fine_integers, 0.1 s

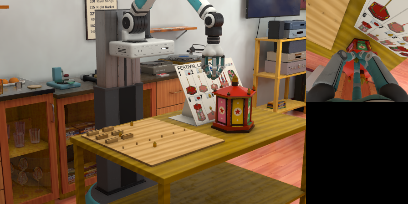R 645 -12 252, 0 0 -100, 41 91 0, 12, tips 0 -14 147, 11 -4 148, 7 11 147, -9 12 147, -40 -13 147. Base. Camera 1928 -1527 605, -73 65 -24, 67 75 0
64490,-1169,25223,6528,30695,-61,1227,0,-1385,14707,1108,-381,14762,722,1085,14738,-943,1233,14746,-3976,-1295,14659,0,0,0

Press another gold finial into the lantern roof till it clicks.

66012,3984,26120,5468,30986,-9,973,0,-1307,14665,961,-297,14680,667,977,14675,-812,1140,14672,-3476,-1095,14659,0,-10,2
